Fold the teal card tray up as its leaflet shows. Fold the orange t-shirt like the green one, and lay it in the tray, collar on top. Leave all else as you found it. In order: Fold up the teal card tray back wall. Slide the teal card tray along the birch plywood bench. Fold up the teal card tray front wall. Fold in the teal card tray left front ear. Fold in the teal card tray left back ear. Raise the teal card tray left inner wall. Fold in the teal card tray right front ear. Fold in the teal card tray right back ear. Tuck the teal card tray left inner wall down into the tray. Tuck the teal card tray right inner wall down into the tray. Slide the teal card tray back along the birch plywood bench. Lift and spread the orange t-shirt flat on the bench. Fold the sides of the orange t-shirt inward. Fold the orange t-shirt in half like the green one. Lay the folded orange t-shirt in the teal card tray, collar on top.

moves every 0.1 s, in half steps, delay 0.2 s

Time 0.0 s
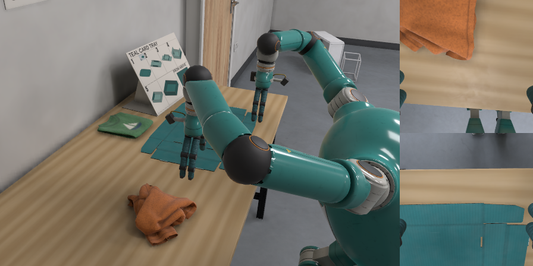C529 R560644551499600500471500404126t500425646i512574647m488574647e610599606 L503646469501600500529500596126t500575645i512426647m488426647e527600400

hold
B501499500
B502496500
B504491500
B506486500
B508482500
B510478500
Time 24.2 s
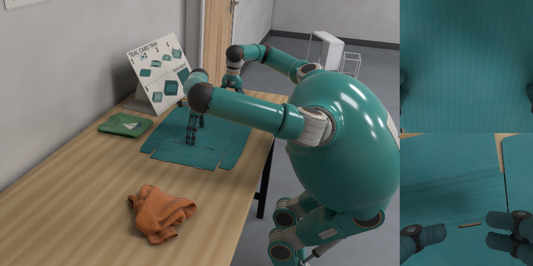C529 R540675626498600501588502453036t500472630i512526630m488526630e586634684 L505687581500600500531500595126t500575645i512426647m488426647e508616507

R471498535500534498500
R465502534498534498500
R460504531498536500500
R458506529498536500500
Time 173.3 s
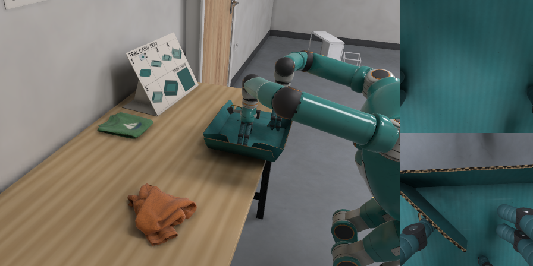C529 R585674584500600500467500406065t500458646i512541646m488540646e623629648 L554687569500600500532500595126t500575645i512426647m488426646e570614498

R508500547502510500500
R515504542500510500500 Lm500503501
R519506537500510500500
R524508533500508500500
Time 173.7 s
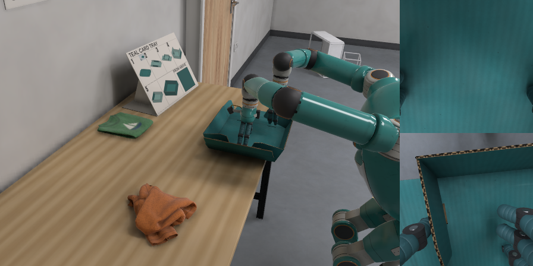C529 R586673595500600500461500408065t500458646i512541646m488540646e630629654 L554687569500600500532500595126t500575645i512426646m488426647e570614498

R526508530500506498500 Lt500497502m500503501
R521496523500500498500
R510474517500490500500
R500456514500484500500
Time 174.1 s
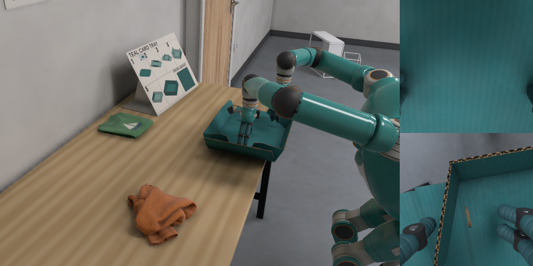C529 R591674602500600499455499411065t500458646i512541646m488540646e638629660 L554687569500600500532500595126t500575645i512426646m488426647e570614498

R498452512500482500500
R486464516500480500500e498480498
R464482526502478500500
R449496532502478502500
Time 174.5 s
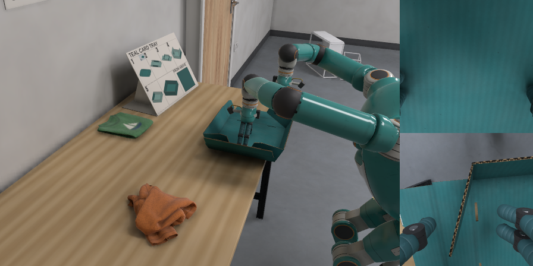C529 R592666606500600499464499407065t500458646i512541646m488540646e641626661 L554687569500600500532500595126t500575646i512426646m488426647e570614498

R445500531502476502500
R445500533502476502500
R445500533502478502500 Lt500498501
R445500531501478504500
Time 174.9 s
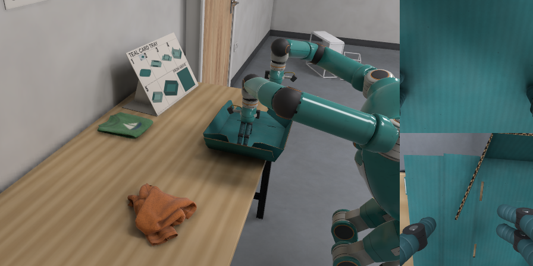C529 R583664612499600500481500402065t500458646i512541646m488540646e638625660 L554687569500600500532500595126t500575646i512426646m488426647e570614498

R445500531501478504500
R445500533501476504500
R445498533502476502500
R446502527502476502500e476494481
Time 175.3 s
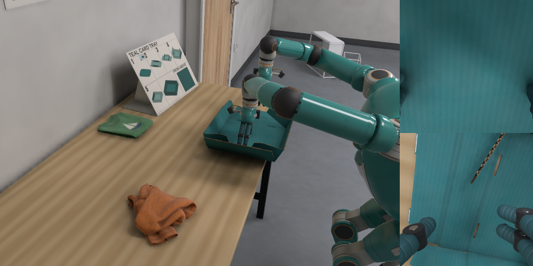C529 R571664619497600501498500400065t500458646i512541646m488540646e634626657 L554687569500600500532500595126t500575646i512426646m488426647e570614498

R447510519503476504500
R448516515503474504500 Lt500497500
R448516513503474504500
R448516513503474504500
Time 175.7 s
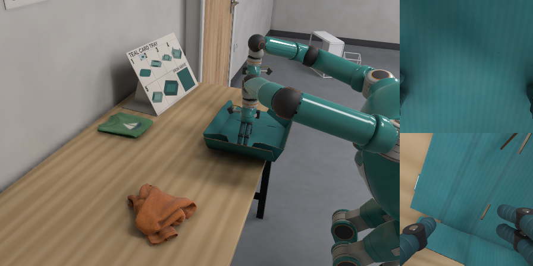C529 R560665625495600501516502401065t500458646i512541646m488540646e629626653 L554687569500600500532500595126t500575646i512426647m488426647e570614498

R448516513503474504500
R450516514503474504500
R448516511503474504500
R460520509504480503500 Lt500497502
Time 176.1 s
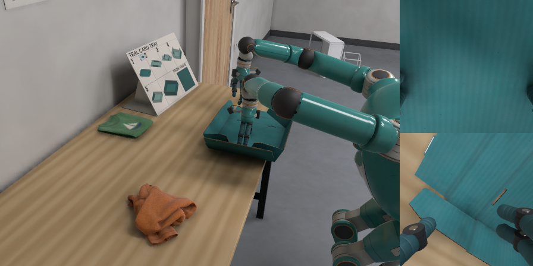C529 R548668628493600502535505406065t500458646i512541646m488540646e623627648 L554687569500600500532500595126t500575645i512426646m488426647e570614498

R479530503
R496536503
R500538502 Li500503502
R500538500
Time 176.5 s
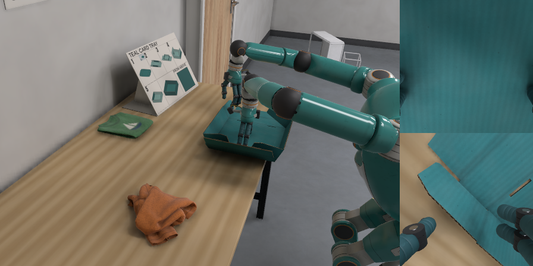C529 R541673630491600503548507412065t500458646i512541646m488540646e618629642 L554687569500600500532500595126t500575645i512426646m488426647e570614498

R498538500
R498530500 Lm500503500
hold
hold
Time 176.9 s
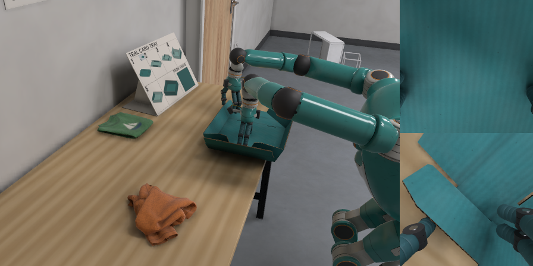C529 R541681630490599503548507412065t500458646i512541646m488540646e619633643 L554687569500600500532500595126t500575646i512426647m488426647e570614498

R500500500 Li500504501m500502501
hold
R508498497498502500500e507492509
R523490491498506500500
R530484488498512498500 Li500504501
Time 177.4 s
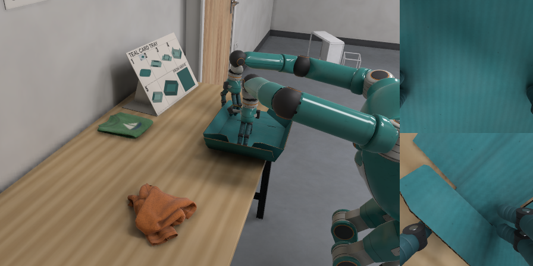C529 R541683630490599503548507412065t500458646i512541646m488540646e619634644 L554687569500600500532500595126t500575646i512426647m488427646e570614498

R526484487499518496500 Lm500501501
R520486485497522496500 Lt500498501
R517486478496524497500
R516486474497526496500t500500499 Li500503501m500501501
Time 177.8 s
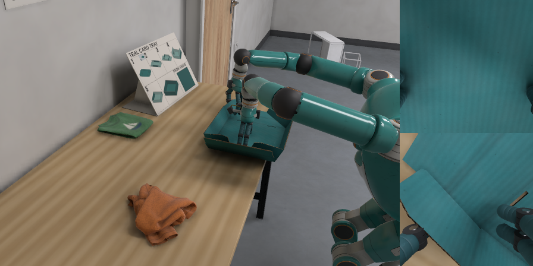C529 R546680628492600503540506409065t500458646i512541646m488540646e622632647 L554687569500600500532500595126t500575645i512426647m488427646e570614498

R514486472497526496500
R510486469497524496500
R506488469499526496500
R501490466499526496500
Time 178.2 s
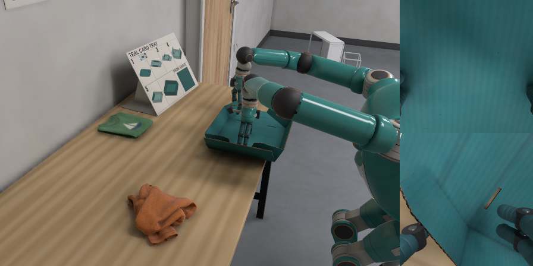C529 R550677622495600501522503402066t500457645i512541646m488540646e622632647 L554687569500600500532500595126t500575646i512426646m488427647e570614498

R497490463499526496500
R493492463499526496500t500501500 Lm500501500
R491494464499524496500 Lm500501500
R486496466498524498500 Lm500500499
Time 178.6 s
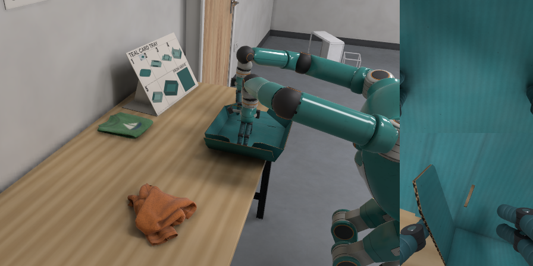C529 R550674615498600501503501400066t500457645i512541646m488540646e619631644 L554687569500600500532500595126t500575646i512426646m488427647e570614498

R480498465498526498500
R478500467500526500500t500502500 Li500502501
R478502471500524500500
R477504475500520500500 Lm500500501
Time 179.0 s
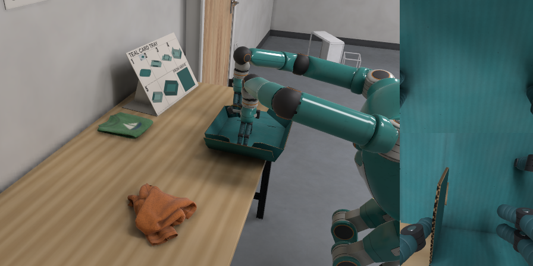C529 R548673607500600499483499401066t500457645i512541646m488540646e615630637 L554687569500600500532500595126t500575646i512426646m488426646e570614498

R477504479500514500500
R476504481500508500500t500502501
R480504483
R484506486
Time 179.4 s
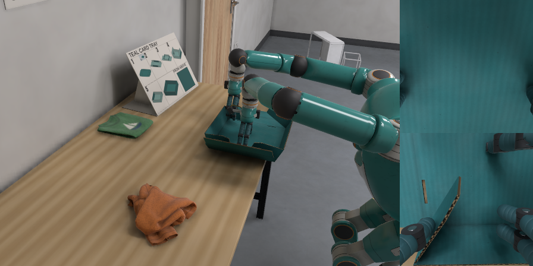C529 R543674601501600499469500405066t500458645i512541646m488540646e610630630 L554687569500600500532500595126t500575646i512426646m488426647e570614498

R485506490
R489504492 Lt500499500
R494502497
hold
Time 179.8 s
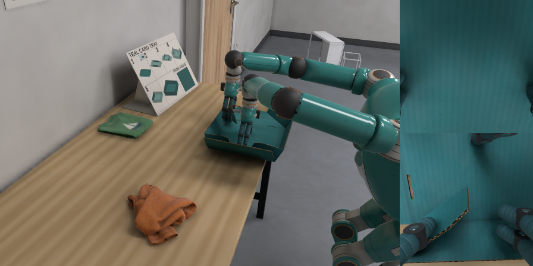C529 R539675598501600499467500405065t500459646i512541646m488540646e608630625 L554687569500600500532500595126t500575646i512426646m488426647e570614498

hold
R515496512500498500500t500500499e515494526
R531494526500496500500
R535494537500494500500
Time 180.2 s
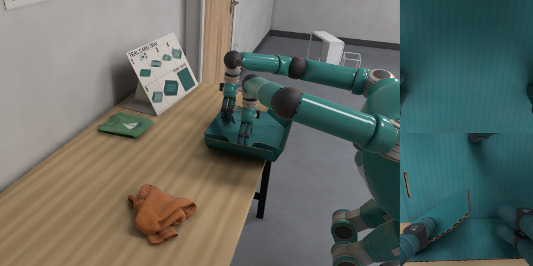C529 R539675598500600499468500405064t500459646i512541646m488540646e607630624 L554687569500600500532500595126t500575645i512426647m488426647e570614498

R529498538500492500500t500499500
R521498541500492500500
R516502545500490498500
R510504544498490498500
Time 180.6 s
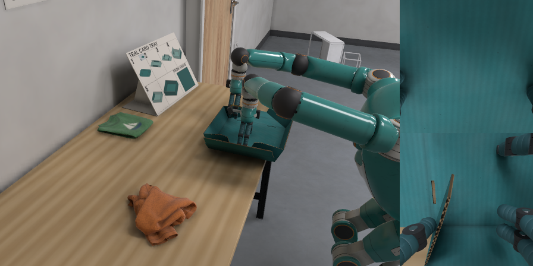C529 R546673606500600500472500404065t500459645i512541646m488540646e613630635 L554687569500600500532500595126t500575645i512426647m488426647e570614498

R504506543498492500500 Lt500498501m500500499
R497508540500494500500
R493504537t500498500i500502500m500502500 Li500502501
R497484526500504500500 Lt500497501
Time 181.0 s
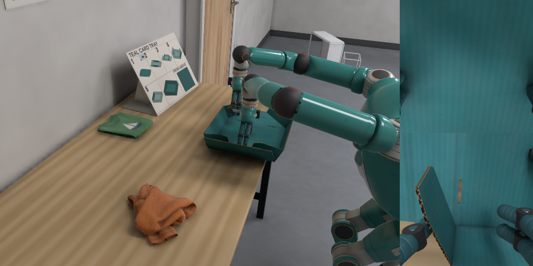C529 R548674615500600499479499402065t500458645i512541646m488540646e617631641 L554687569500600500532500595126t500575645i512426647m488426646e570614498

R504462517500514500500t500497500i500503500m500504500 Lt500497502
R507448511500518500500 Lm500500501
R507452509500518500500t500497500i500503500m500504500 Lt500497502
R509468507492520499500
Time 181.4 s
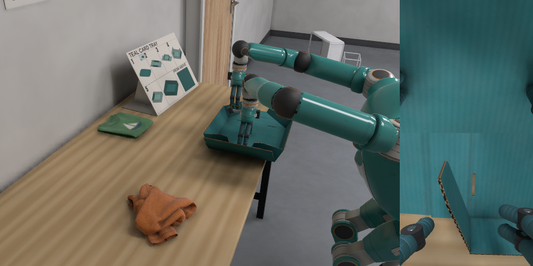C529 R548669620500600499473499404069t500456645i512543647m488543646e618629642 L554687569500600500532500595126t500575646i512426647m488426646e570614498

R513488506482524498500t500497500i500503500m500503500e517494520 Lt500497501
R515496506478526497500e521502525
R516494504478524497500t500497500i500503500m500502500 Lt500498500
R516494504476524499500
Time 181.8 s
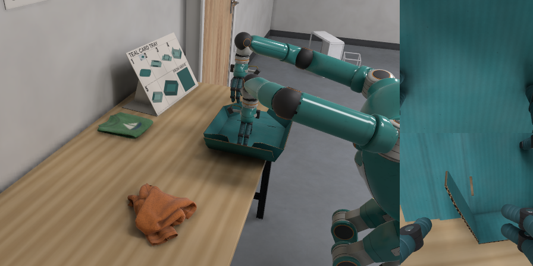C529 R551663622500600491458492410075t500453645i512545647m488546646e620626644 L554687570500600501532499595126t500574646i512426647m488425647e570614498

R516498504478524499500t500497500i500503500m500503500
R515496506478526497500 Lm500501500
R516496504478526497500t500498500i500503500m500503500 Lt500498501
R514496504476524499500
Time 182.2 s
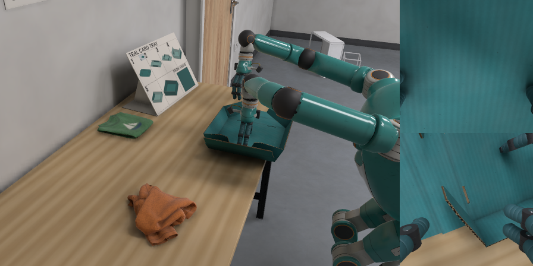C529 R554662622498597474442478422080t500450645i512548647m488548646e625628650 L554687570500600500532500595126t500575645i512426647m488425647e570614498

R516496504476524499500t500498500i500503500m500502500 Lt500498501
R516496504478524497500t500498500i500502500 Lm500501501
R516496504478524497500t500497500i500503500m500503500
R516496504478524499500i500502500
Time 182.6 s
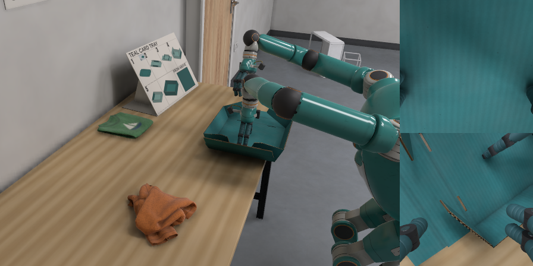C529 R558660623493591459428466439085t500449646i512551647m488550646e631631656 L554687569500600500532500595126t500575646i512426647m488426646e570614498

R516498504478526499500t500497500i500503500m500503500
R516498502478526499500i500502500
R516498502476524497500t500498500i500502500m500502500
R514500500475518493500 Lm500502500
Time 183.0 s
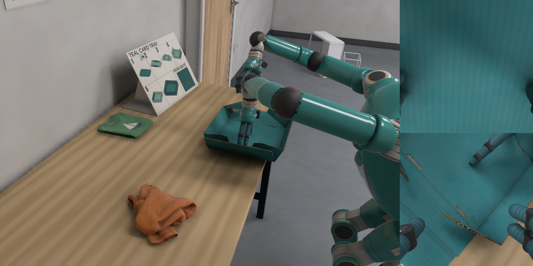C529 R561659623484583447418459460090t500446646i512553647m488553646e640634661 L554687569500600500532500595126t500575646i512426647m488426647e570614498

R511504495475514491500t500498500m500502500
R509506495473514488500t500499500i500501500
R509506495473512488500t500498500i500502500m500502500
R509506495473512488500t500499500e519512509
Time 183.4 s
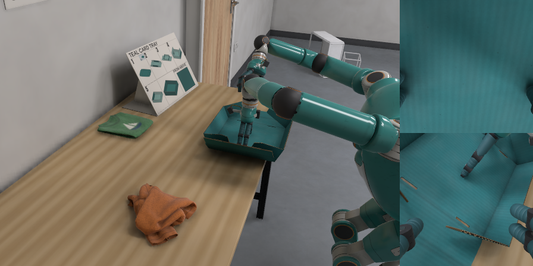C529 R564659622480573435412458480093t500444646i512555647m488555646e647638665 L554687569500600500532500595126t500575646i512426647m488426646e570614498

R509506493473512488500t500498500i500502500
R509506493473512488500t500499500m500501500 Lt500497501i500502501m500502501
R509506493473512488500t500499500m500502500
R509506493475512489500t500499500i500501500
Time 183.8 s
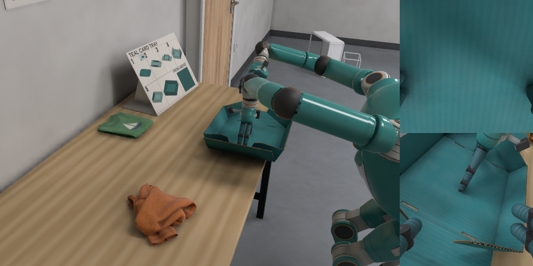C529 R566660621479560423407463497097t500442646i512556647m488556646e651641667 L554687569500600500532500595126t500575645i512426647m488426646e570614498

R509506493475512489500i500502500
R509506493473514488500t500499500 Li500502501
R511506493473514488500t500498500m500501500
R511506491473512488500 Lt500497502m500502502
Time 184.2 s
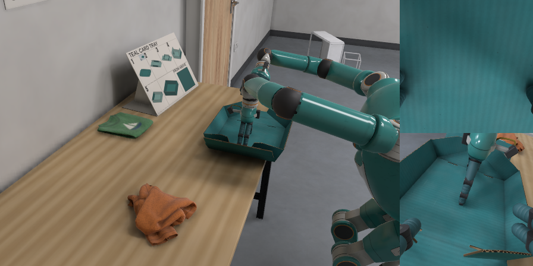C529 R568661619476546415405472512099t500442646i512558647m488558646e656645669 L554687569500600500532500595126t500575645i512426647m488426646e570614498

R509506491473512488500i500501500m500502500e524536501 Lt500496502
R509508491473512488500e524544499
R509508493475512489500e525544497
R507504495485506492500e514528498 Lt500497501
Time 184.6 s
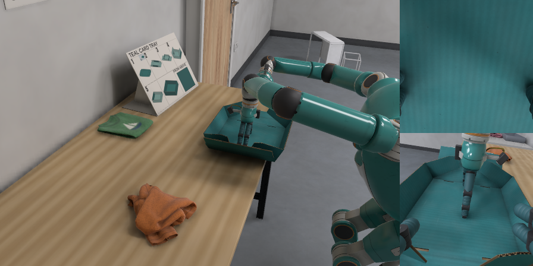C529 R570662617470531410405484526101t500440646i512559647m488559647e662650670 L554687569500600500532500595126t500574646i512426647m488426647e570614498

hold
R498500500500500500500 Lt500498501m500503501
R498500500 Lm500503500
Lt500498501
hold
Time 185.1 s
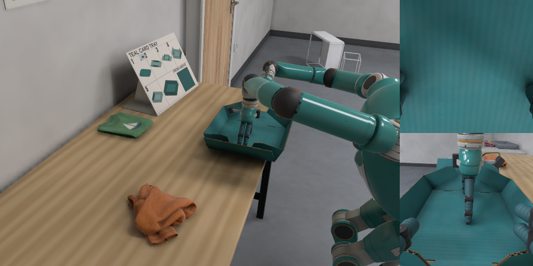C529 R572662617467524409405491531102t500440646i512559647m488559647e665656669 L554687569500600500532500595126t500574646i512426647m488426647e570614498

Lt500498500
R500506500 Li500502500
R500512500e501514496 Lt500499500
R500516500t500501500m500499500e501520494
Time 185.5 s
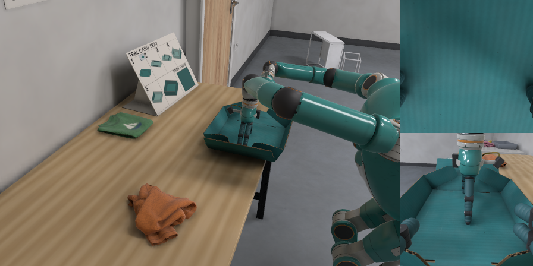C529 R572662617467524409405491531102t500440646i512559647m488559647e665656669 L554687569500600500532500595126t500575646i512426647m488426646e570614498

R502516500
R502516500i500499500 Lt500498501i500501501
R500518498m500499500
R500516500t500504500i500496500m500495500 Lt500497502
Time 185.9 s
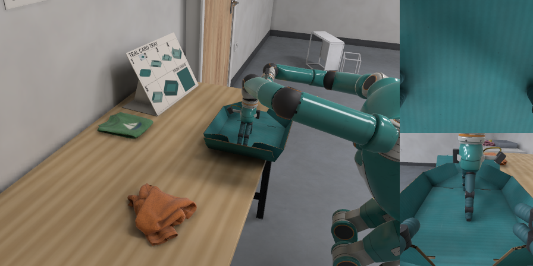C529 R572665617467524409406491531101t500440646i512559647m488559647e665659669 L554687569500600500532500595126t500575645i512426646m488426646e570614498

R500514500i500496500
R500512500t500504500i500496500m500495500
R498512500500500502500i500496500m500496500 Lt500497501
R498510500t500502500i500496500m500495500
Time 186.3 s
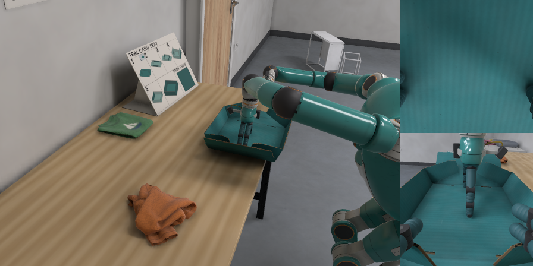C529 R572668616467524409406491531093t500444646i512555647m488554646e666661668 L554687569500600500532500595126t500575646i512426647m488426646e570614498

R498510500i500496500m500496500 Li500501500
R498510500t500508500i500496500m500495500
R500512500502498502500t500503500i500496500
R500512500t500508500i500495500m500495500 Lt500498500
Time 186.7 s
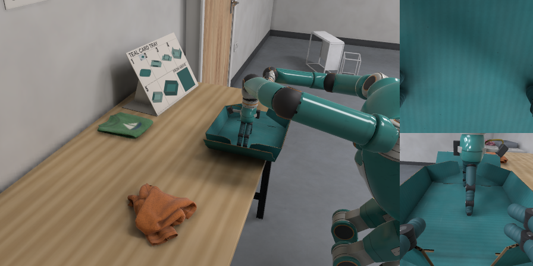C529 R572669616467523409406490531085t500447646i512551647m488548646e666662668 L554687569500600500532500595126t500575646i512426647m488426646e570614498

R498512500t500501500i500495500
R498512500t500506500i500495500m500496500
R498512500500500502500t500501500i500495500 Lt500498501
R498512500t500502500i500495500m500497500
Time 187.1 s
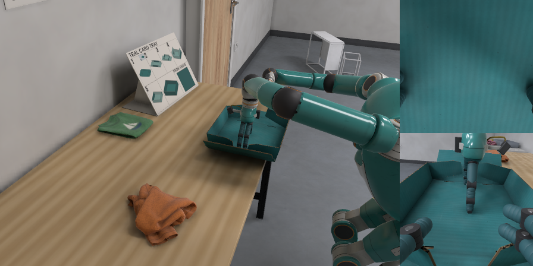C529 R572671616468524408405488531072t500454646i512546647m488542646e666663668 L554687569500600500532500595126t500575645i512426646m488426646e570614498

R498512500t500504500i500495500 Lm500502502
R498512500t500504500i500495500m500497500 Lt500497502
R498514500502500500500t500505500i500495500
R498514500502500502500t500505500i500495500m500498501 Lt500496502
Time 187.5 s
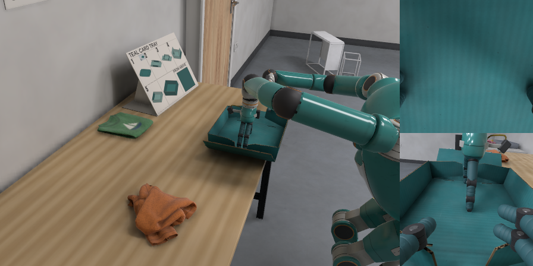C529 R572672616467523408406487530062t500459646i512541647m488536646e666664667 L554687569500600500532500595126t500575645i512426646m488426647e570614498

R498512498i500495500
R498512498500500502500t500504500i500495500m500498501 Lt500497501i500502501
R498512500t500505499i500496499m500496499 Lm500503500
R498512500502498502500t500518495i500487497m500487497
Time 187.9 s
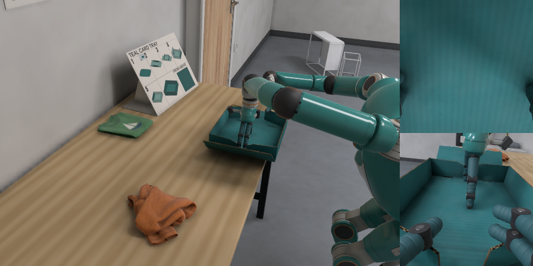C529 R572674616467524409406486530050t500466646i512535647m488531647e666664667 L554687569500600500532500595126t500574646i512426646m488426647e570614498

R498512500t500526491i500480495m500481495
R498512500t500517495i500485497m500488497 Lt500498501
R498510500500500500500t500501500i500495500m500499500
R498510500t500489504i500504502m500507502
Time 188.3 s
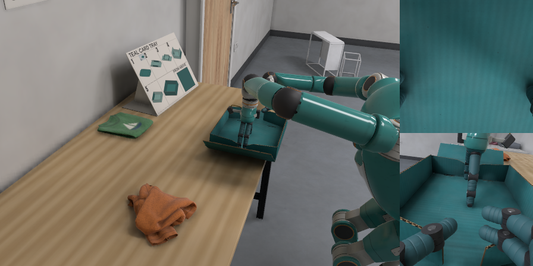C529 R572676616467524409406484529015t500486640i512520644m488517643e666665667 L554687569500600500532500595126t500575646i512426647m488426646e570614498

Rt500487505i500508503m500510503 Li500501501
Rt500488504i500507502m500511503
Rt500490503i500506501m500511503
Rt500491503i500504501m500511503 Lt500498500
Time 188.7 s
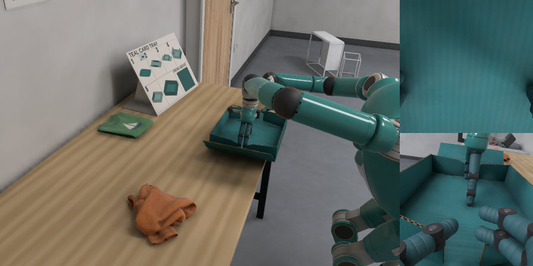C529 R573676616467524409406483529020t500482642i512522645m488516643e666666667 L554687569500600500532500595126t500575646i512426647m488426646e570614498

Rt500492502i500504501m500511503
R498510500 Lt500499500
Rt500494501i500502500
Rt500494501m500507501
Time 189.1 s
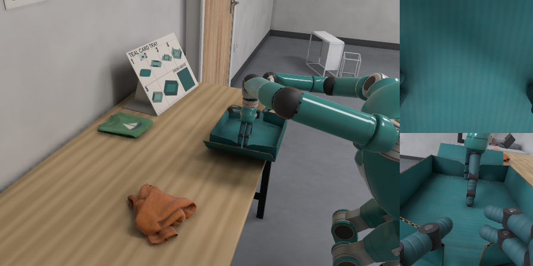C529 R572676616467524409406483529031t500476644i512527647m488522645e666666667 L554687569500600500532500595126t500575645i512426647m488426646e570614498

Ri500501500 Lt500498501
Rt500494501 L500502498t500496502i500502501m500504502
L500490498t500492503i500505501m500506502
Rt500494501i500501500 L498480498t500484505i500512503m500512504
L498472498t500475505i500519504m500519504
